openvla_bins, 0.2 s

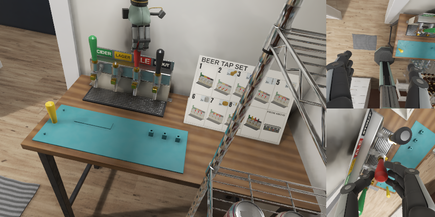R -98 -244 828, -12 75 66, 36 65 -67, 28, tips 0 -22 145, 23 17 146, 0 23 147, -23 17 146. L -584 -461 607, -12 74 66, 98 21 -5, 126, tips 0 76 145, 23 -74 147, 0 -74 147, -23 -74 147. Base. Camera 671, 12 -74 -66

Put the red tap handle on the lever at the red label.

128 131 130 128 128 128 26 128 129 128 128 128 128 128 127 128 128 128 128 128 128 128 128 128 128 255 128 128 128 128 128 128 128 128 128 128 128 128 128 128 128
